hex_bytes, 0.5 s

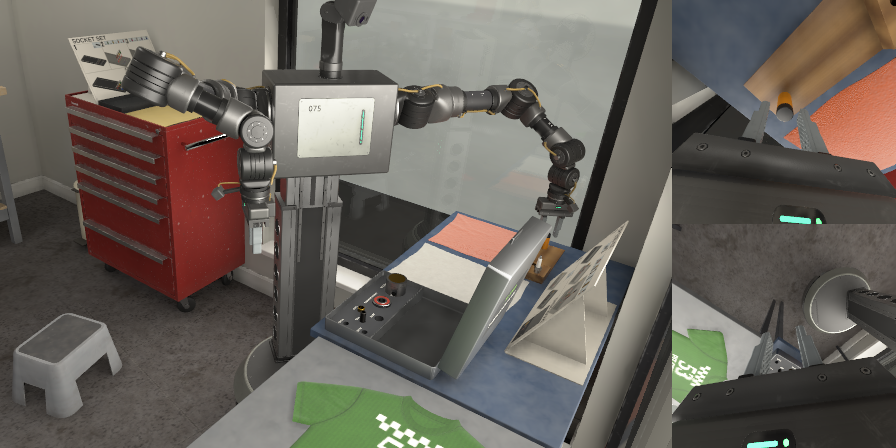R -150 683 1205, 0 100 0, -29 0 96, 34. L 769 851 1693, 0 100 0, -100 0 -1, 39. Base. Camera 916, 3 45 89, 100 -7 0

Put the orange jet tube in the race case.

800800800800800800B177FC80588D800800800A44800800800
